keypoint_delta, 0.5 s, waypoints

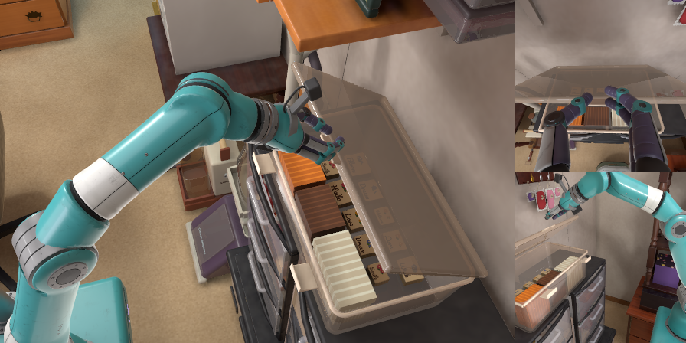R 113 576 466, 79 56 26, 31 0 -95, 16, tips 0 -18 123, 10 12 123, -10 12 123. Camera 946, 0 82 57, 100 -1 0

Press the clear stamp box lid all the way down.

R519501524506494495499494522t500506500i500498499m500498499
